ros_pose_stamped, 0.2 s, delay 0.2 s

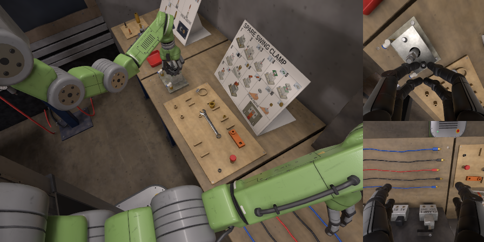R 561 -319 270, 0 0 -100, 0 100 0, 126, tips 18 -74 147, 18 74 147, -18 74 147, -18 -74 147. L 537 426 99, 0 0 -100, 80 -60 0, 13, tips 19 14 146, 18 -15 146, -18 -8 145, -18 7 145. Base. Camera 299 -316 817, 15 53 -83, 88 -46 -14
right_pose: {position: {x: 0.5609, y: -0.3194, z: 0.2696}, orientation: {x: 0.000, y: -1.000, z: 0.000, w: 0.001}}
right_gripper: {position: 0.1261}
right_thumb: {thumb_x: 0.0184, thumb_y: -0.0738, thumb_z: 0.1467}
right_index: {index_x: 0.0184, index_y: 0.0737, index_z: 0.1467}
right_middle: {middle_x: -0.0184, middle_y: 0.0737, middle_z: 0.1467}
right_ring: {ring_x: -0.0184, ring_y: -0.0737, ring_z: 0.1467}
left_pose: {position: {x: 0.5372, y: 0.4259, z: 0.0990}, orientation: {x: -0.894, y: -0.448, z: -0.002, w: 0.000}}
left_gripper: {position: 0.0134}
left_thumb: {thumb_x: 0.0189, thumb_y: 0.0143, thumb_z: 0.1461}
left_index: {index_x: 0.0184, index_y: -0.0152, index_z: 0.1459}
left_middle: {middle_x: -0.0184, middle_y: -0.0082, middle_z: 0.1449}
left_ring: {ring_x: -0.0184, ring_y: 0.0072, ring_z: 0.1449}
base: {forward: 0.0000, left: 0.0000, turn_left: 0.000}

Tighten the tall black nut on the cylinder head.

right_pose: {position: {x: 0.5611, y: -0.3195, z: 0.2696}, orientation: {x: 0.000, y: -1.000, z: 0.001, w: 0.001}}
left_pose: {position: {x: 0.5538, y: 0.4234, z: 0.0994}, orientation: {x: -0.573, y: -0.820, z: 0.000, w: 0.001}}
left_gripper: {position: 0.0160}
left_thumb: {thumb_x: 0.0189, thumb_y: 0.0157, thumb_z: 0.1461}
left_index: {index_x: 0.0184, index_y: -0.0156, index_z: 0.1457}
left_middle: {middle_x: -0.0184, middle_y: -0.0130, middle_z: 0.1448}
left_ring: {ring_x: -0.0184, ring_y: 0.0124, ring_z: 0.1448}
base: {forward: 0.0000, left: 0.0001, turn_left: 0.000}
